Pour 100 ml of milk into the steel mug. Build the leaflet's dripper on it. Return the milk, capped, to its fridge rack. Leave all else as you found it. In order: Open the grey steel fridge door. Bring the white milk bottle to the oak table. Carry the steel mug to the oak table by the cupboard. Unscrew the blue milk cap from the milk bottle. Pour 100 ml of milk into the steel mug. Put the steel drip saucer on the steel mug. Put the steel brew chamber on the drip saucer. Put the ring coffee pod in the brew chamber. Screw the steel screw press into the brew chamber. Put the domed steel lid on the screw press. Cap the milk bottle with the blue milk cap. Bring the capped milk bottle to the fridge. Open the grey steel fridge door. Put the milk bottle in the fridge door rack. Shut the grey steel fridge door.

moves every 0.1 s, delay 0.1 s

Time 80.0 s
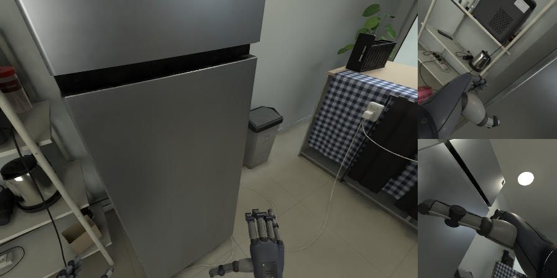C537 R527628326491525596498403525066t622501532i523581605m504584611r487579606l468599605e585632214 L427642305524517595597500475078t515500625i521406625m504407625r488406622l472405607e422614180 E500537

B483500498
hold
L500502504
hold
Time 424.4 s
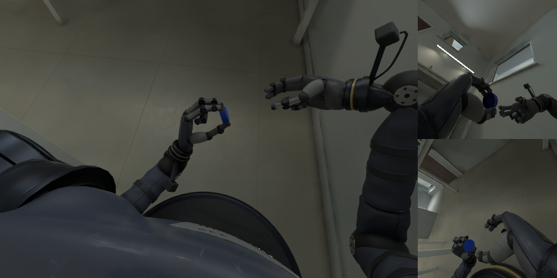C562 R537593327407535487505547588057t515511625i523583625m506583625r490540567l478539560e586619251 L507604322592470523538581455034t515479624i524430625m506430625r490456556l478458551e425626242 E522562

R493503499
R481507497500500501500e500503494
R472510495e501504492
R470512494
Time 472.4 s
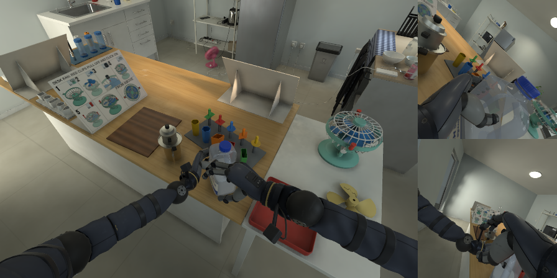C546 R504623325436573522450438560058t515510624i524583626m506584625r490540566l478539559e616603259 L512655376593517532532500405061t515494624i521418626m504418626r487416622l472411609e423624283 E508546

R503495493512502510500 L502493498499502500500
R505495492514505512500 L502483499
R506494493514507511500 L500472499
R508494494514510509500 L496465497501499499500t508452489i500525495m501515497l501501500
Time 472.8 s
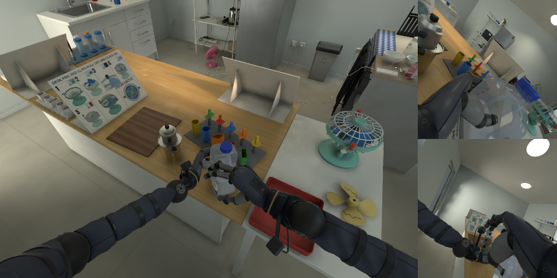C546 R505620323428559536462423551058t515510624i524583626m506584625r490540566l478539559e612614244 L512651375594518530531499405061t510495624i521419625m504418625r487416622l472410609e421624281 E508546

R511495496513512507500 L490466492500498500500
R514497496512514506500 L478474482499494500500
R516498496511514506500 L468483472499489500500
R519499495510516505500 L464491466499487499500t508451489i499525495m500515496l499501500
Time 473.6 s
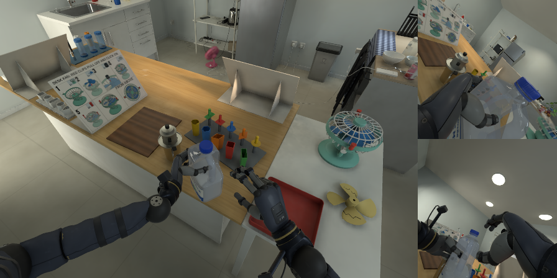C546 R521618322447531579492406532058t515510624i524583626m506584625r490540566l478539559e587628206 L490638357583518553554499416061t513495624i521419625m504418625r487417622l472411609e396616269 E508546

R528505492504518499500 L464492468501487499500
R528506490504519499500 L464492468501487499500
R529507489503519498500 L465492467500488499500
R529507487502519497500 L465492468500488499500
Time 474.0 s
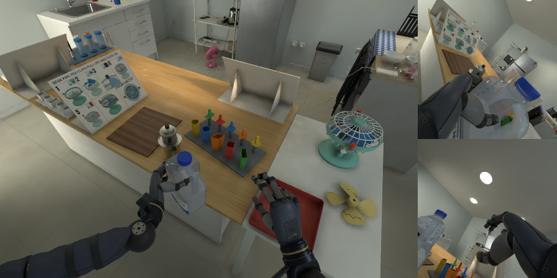C546 R535620319470527592499404528058t515510624i524583626m506584625r490540566l478539559e572627192 L474636344571519568569500428061t513495624i521419625m504418625r487417622l472411609e388612256 E508546

R529508486501519496500 L465493468501487499500t509451489l501499500
R530509485501519496500 L464492468501487499500
R528508486500518497500 L464493468501487499500
R517505491500511498500 L465493468501487499500
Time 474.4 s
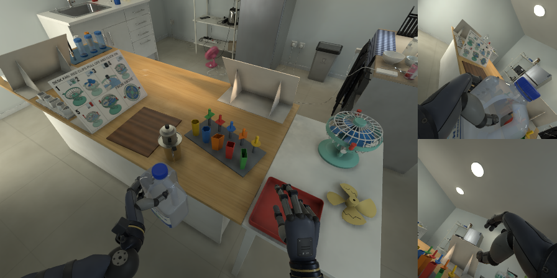C546 R549624313498526597501403526058t515510624i524583626m506584625r490540566l478539559e557623182 L458634331557519580581500442061t513495624i521419625m504418625r487417622l473411609e381606246 E508546

R506501496 L465492468501487499500
L465492468501488499500
L468493471501489499500e488481489
L480494482501492498500e494489495
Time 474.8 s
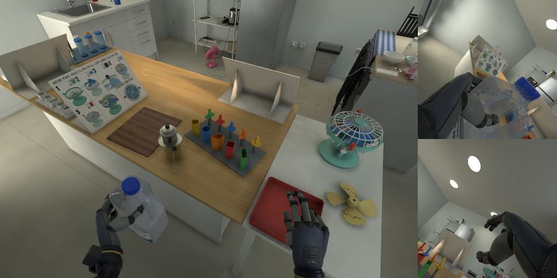C546 R552625312504526596501403526058t515510624i524583626m506584625r490540566l478539559e555622182 L442633317542519589590501457061t513495624i521419625m504418625r487417622l473411609e376598239 E508546

hold
R501500500 L501496499
hold
Lt510451489l499500500
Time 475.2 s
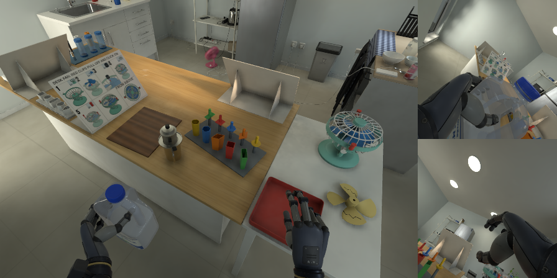C546 R552625312504526596501403526058t515510624i524583626m506584625r490540566l478539559e556622182 L439632315537518591593500462061t513495624i521419625m504418625r487416622l473411609e376598238 E508546

hold
R500499498 L500498498
L501498498
R501499499
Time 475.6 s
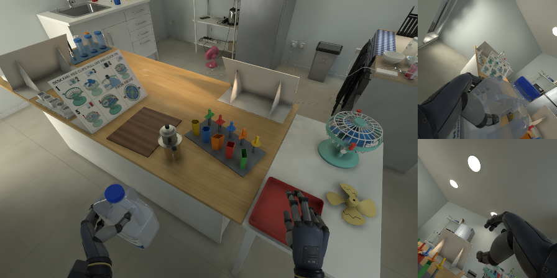C546 R552624312504526596502403526058t515510624i524583626m506584625r490540566l478539559e556622182 L439632314537517591593500462061t514495624i521418625m504418625r487417622l472411609e376598238 E508546

hold
hold
hold
Le501500494
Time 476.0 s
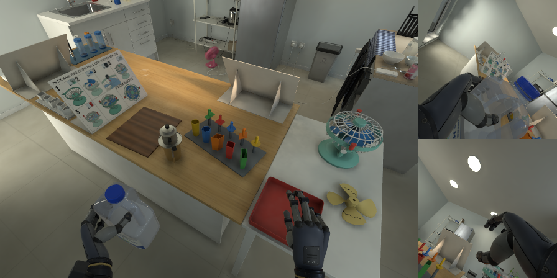C546 R552624312504526596502403526058t515510624i524583626m506584625r490540566l478539559e556622182 L439632314537517591593500462061t514495624i521418625m504418625r487417622l472411609e376598238 E508546

Le504503481
Le508506471
Le511506467
Le513506465
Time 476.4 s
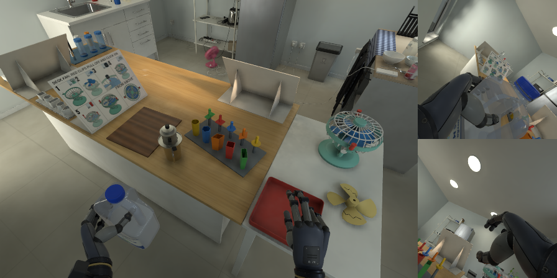C546 R552624312504526596501403526058t515510624i524583626m506584625r490540566l478539559e556622182 L439632314537517591592500462061t514495624i521418625m504418625r487417622l472411609e379600228 E508546

Le516506464
Le520507463
Le524507463
Le527507463
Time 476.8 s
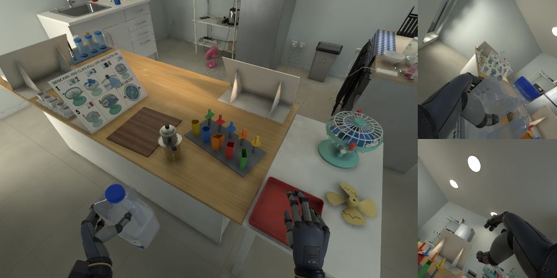C546 R552624312504526596501403526058t515510624i524583626m506584625r490540566l478539559e556622182 L439632314537517591592500462061t514494624i521418625m504418625r487417622l472411609e388604212 E508546

Le530507465
Le523504475
hold
hold
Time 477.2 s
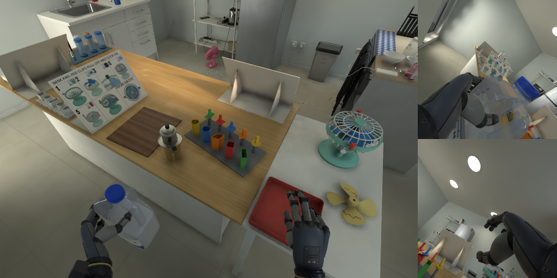C546 R552624312504526596502403526058t515510624i524583626m506584625r490540566l478539559e555622182 L439632314537517591592501462061t514494624i521418625m504418625r487417622l472411609e397606202 E508546

hold
hold
E499499
E489487
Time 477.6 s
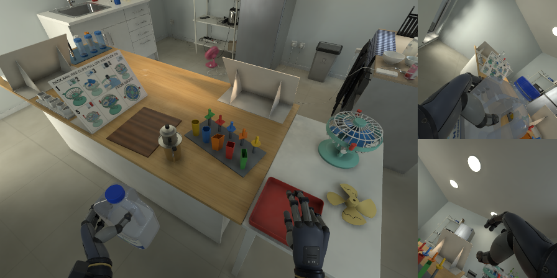C546 R552624312504526596501403526058t515510624i524583626m506584625r490540566l478539559e556622182 L439632314537517591593500462061t514494624i521418625m504418625r487417622l472411609e397606202 E508546

E474470
E465460
E471468
hold
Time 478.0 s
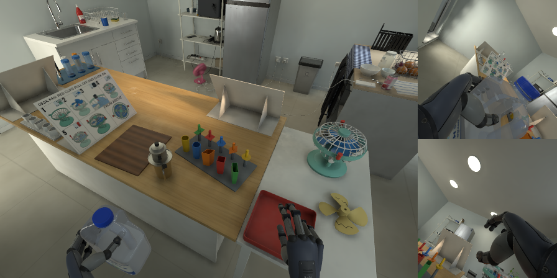C540 R544627316495526596499403526058t515510624i524583626m506584625r490540566l478539559e560624186 L431634307528517594596500471061t514494624i521418625m504418625r487417622l472411609e400608191 E502539

hold
hold
hold
hold
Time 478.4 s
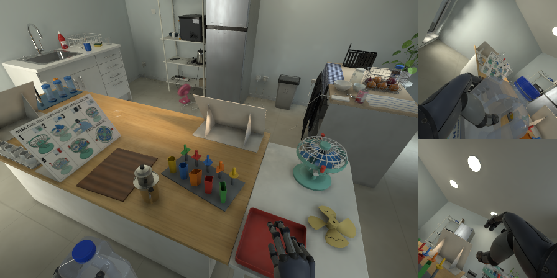C537 R540627317491526596498403526058t515510624i524583626m506584625r490540566l478539559e562625188 L428635304524517595597500475061t514494624i521418625m504418625r487417622l472411609e402609187 E500537

Lt510451488r500507499l501499499
hold
B500500497
B500500492
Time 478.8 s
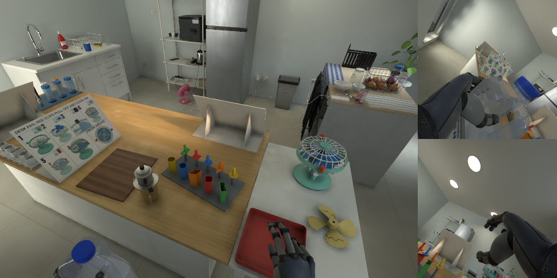C537 R540627317491526596498403526058t515510624i524583626m506584625r490540566l478539559e562625188 L428635304524517595597500475061t515495624i521418625m504418625r487417622l473412609e402609187 E500537

B500500486
B500500479
R501500499 B500500473
B500500467
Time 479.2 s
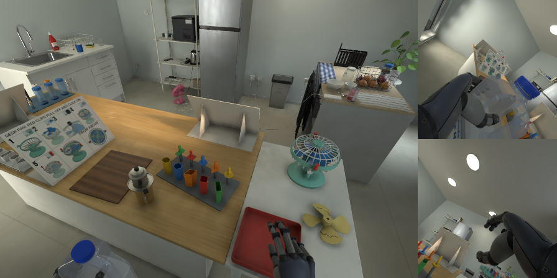C537 R540627317491526596498403526058t515510624i524583626m506584625r490540566l478539559e562625188 L428635304524517595597500475061t515495624i521418625m504418625r487417622l473412609e402609188 E500537

B500500462
B500500457
R502500499 B500500451
B500500446
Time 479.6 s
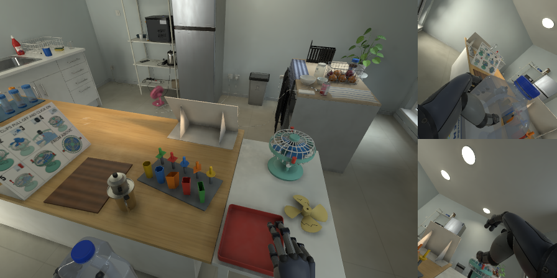C537 R540627317491526596498403526058t515510624i524583626m506584625r490540566l478539559e562625187 L428635304524517595597500475061t515495624i521418625m504418625r487417622l473412609e401609189 E500537

R501500499500501500500 L502498500t508451488r501507499l499497499 B500500441
B500500437
B500500433
B500500429
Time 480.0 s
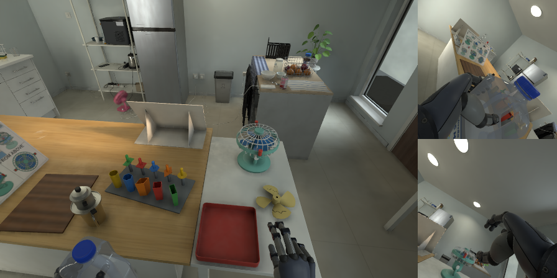C537 R540628317492526596498404526058t515510624i524583626m506584625r490540566l478539559e561625186 L428635304524517595597500475061t514495624i521418625m504418625r487417622l472411609e401609189 E500537

B500500426
L501497499500501498500 B500500423
R502499499 B500500420
L501497499500500499500 B500500418
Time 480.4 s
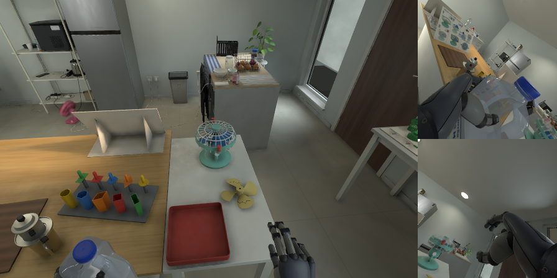C537 R540628317492526596498404526058t515510624i524583626m506584625r490540566l478539559e561625186 L428635304525517595597500474061t514495624i521418625m504418625r487417622l472410609e401609190 E500537

R501500499 B500500416
B500500414
B500500413
B500500413
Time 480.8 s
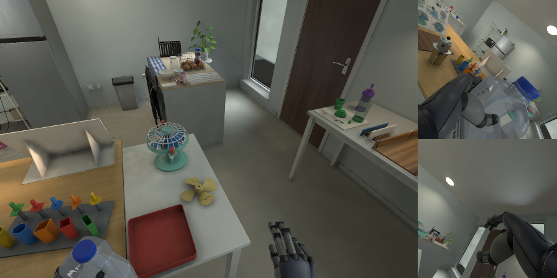C537 R541628317492526596498404526058t515510624i524583626m506584625r490540566l478539559e561625186 L428635304525517595597500475061t514494624i521418625m504418625r487417622l472410609e401609190 E500537

B500500413
B500500414
B500500414
B500500416
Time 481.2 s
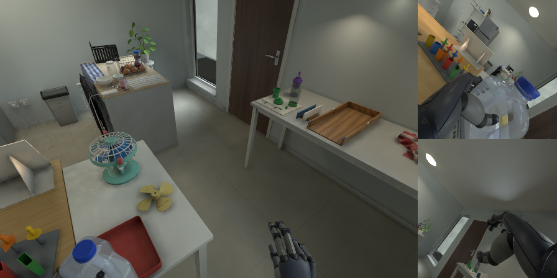C537 R541628317492526596498404526058t515510624i524583626m506584625r490540566l478539559e561625186 L428635304525517595597500475061t514494624i521418625m504418625r487417622l472410609e401609190 E500537

B500500417
B500500420
B500500422
B500500426
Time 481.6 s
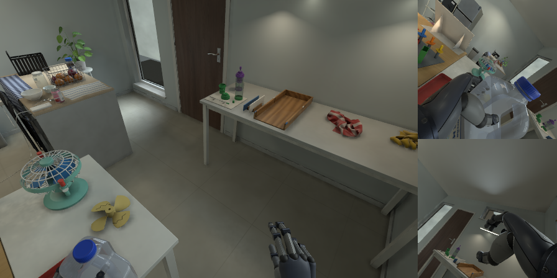C537 R541628317492526596498404526058t515510624i524583626m506584625r490540566l478539559e562625188 L428635304525517595597500475061t514494624i521418625m504418625r487417622l472410609e402609187 E500537

L500498498 B500500429
B500500433
B500500436
B500500441
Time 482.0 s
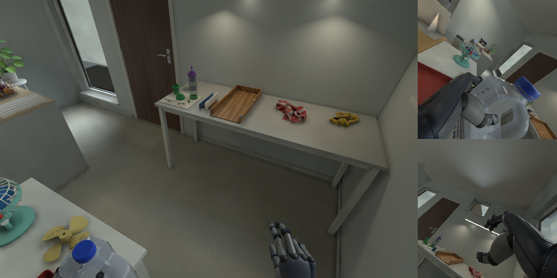C537 R541628317492526596498404526058t515510624i524583626m506584625r490540566l478539559e561625186 L428635304525517595597500475061t514494624i521418625m504418625r487417622l472410609e401609189 E500537

B500500446
B500500452
Lt511451488l500499500 B500500457
B500500462
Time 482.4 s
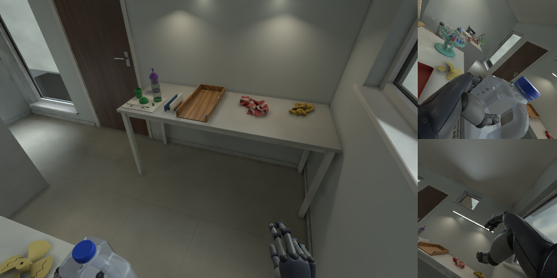C537 R541628317492526596498404526058t515510624i524583626m506584625r490540566l478539559e561625187 L428635304525517595597500475061t514494624i521418625m504418625r487417622l472410609e401609188 E500537

R500500500 Lt510451488m501514497r500507499l500502501 B500500467
B500500473
L500498498 B500500480
R500499499 B500500486
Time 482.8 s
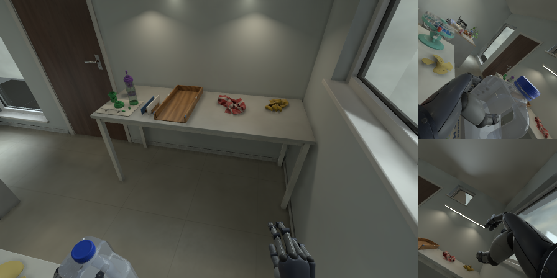C537 R540628317492526596498404526058t515510624i524583626m506584625r490540566l478539559e561625188 L428635304525517595597500475061t515495624i521418625m504418625r487417622l472412610e401609187 E500537

B500500492
B501500497
R500500499 B508500500
B518500501
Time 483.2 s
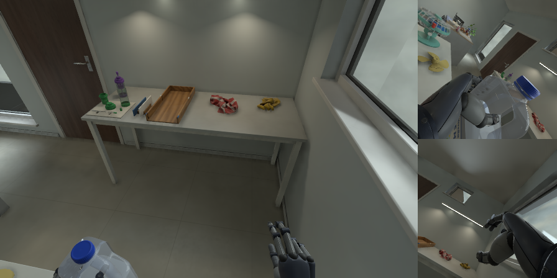C537 R540627317492526596498403526058t515510624i524583626m506584625r490540566l478539559e561625189 L428635304525517595597500475061t515495624i521418625m504418625r487417622l472412610e402609188 E500537

R501501502500499500500 B529500501
R501502505 B538500501
Ll500499500 B547500501
B554500502
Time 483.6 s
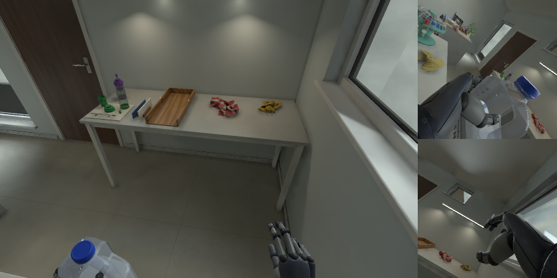C537 R540627317491526596498403526058t515510624i524583626m506584625r490540566l478539559e562625192 L428635304525517595597500475061t515495624i521418625m504418625r487417622l472412610e401609190 E500537

L500498500 B560500502
B565500502
Lt509451488l500501500 B568500502
B569500502
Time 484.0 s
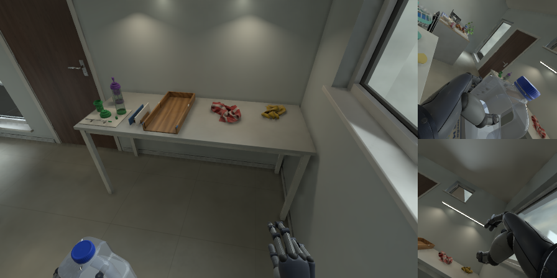C537 R540627317491526596498403526058t515510624i524583626m506584625r490540566l478539559e562625193 L428635304525517595597500475061t514494624i521418625m504418625r487417622l472411609e402609191 E500537

B568500502
Ll500502500 B565500502
B561500501
B555500501
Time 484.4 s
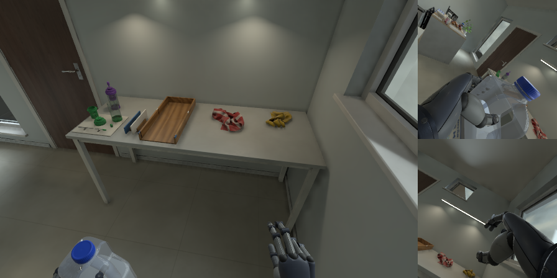C537 R540628317491526596498404526058t515510624i524583626m506584625r490540566l478539559e562625191 L428635303525517595597500475061t514494624i521418625m504418625r487417622l473414609e401609189 E500537

Ll500502500 B548500501
B540500501
B530500501
B520500501
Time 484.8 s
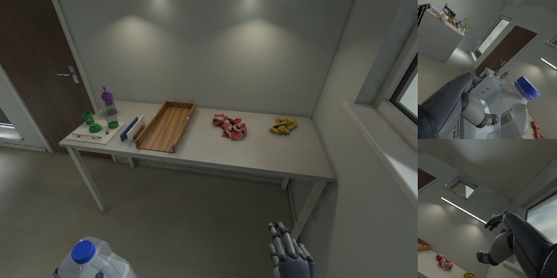C537 R540628316491526596498404526058t515510624i524583626m506584625r490540566l478539559e562625188 L428635303525517595597500475061t514494624i521418625m504418625r487417622l473416609e402609187 E500537

Ll500501500 B509500500
B505500502
B507500508
B513500516
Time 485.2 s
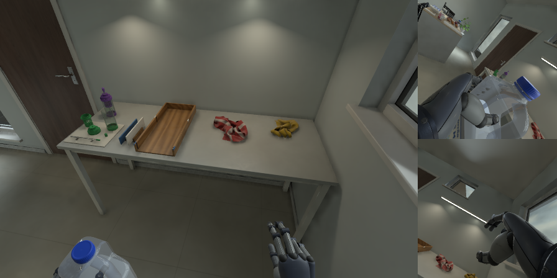C537 R540627317491526596498403526058t515510624i524583626m506584625r490540566l478539559e562625190 L428635304525517595597500475061t514494624i521418625m504418625r487417622l473416609e402609187 E500537

B520501524
R500501504 B527501531
B534501537
L500498500 B539502544
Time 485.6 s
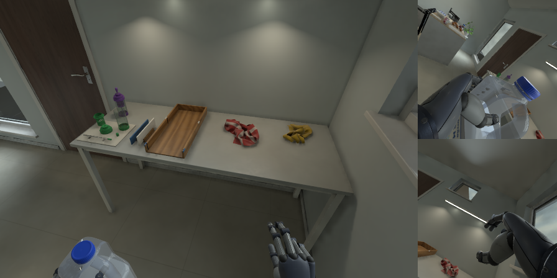C537 R540628317491526596498403526058t515510624i524583626m506584625r490540566l478539559e562625191 L428635303525517595597500475061t514494624i521418625m504418625r487417622l473416609e402609187 E500537

R500500500 L500498499499499499500 B544502551
B549503556
R499500501 L500498500 B555503561
B559504566
